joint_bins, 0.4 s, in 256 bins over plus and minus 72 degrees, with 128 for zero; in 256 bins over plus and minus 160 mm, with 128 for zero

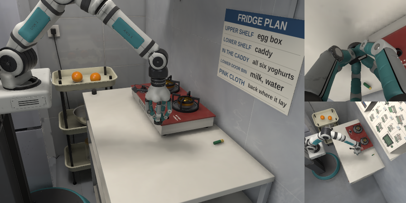R joints 25 36 95 0 48 -28, 577 -245 119, 1 0 -100, 100 5 1, 13, tips 0 -6 145, 12 -6 143, 10 17 145, -9 16 146, -12 -7 143. Torso joints 697. Base. Camera 236 -1107 626, 31 85 -42, 94 -34 2

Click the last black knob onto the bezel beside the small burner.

113 127 126 128 131 142 0 128 128 128 130 130 128 129 127 128 128 127 127 127 129 128 128 128 128 128
